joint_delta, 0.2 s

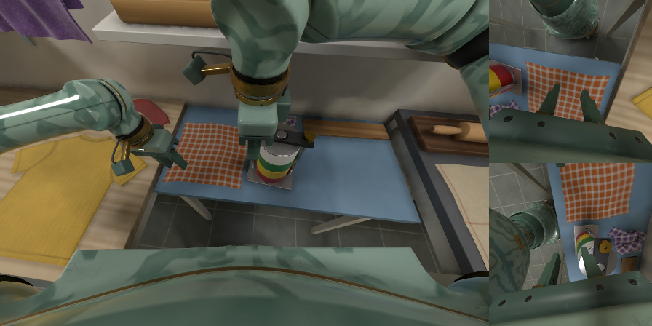R joints 109 17 -81 120 -117 118 -23, 347 -19 244, 1 1 -100, 100 -4 1, 40. L joints 80 61 -79 131 113 -94 84, 378 189 107, -3 -25 -97, 22 94 -25, 40. Torso joints 268. Base. Camera 161 -1 505, 48 0 -88, -1 -100 0

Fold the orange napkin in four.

R500501500500500500500500 L500499500500500500500500 B500503507
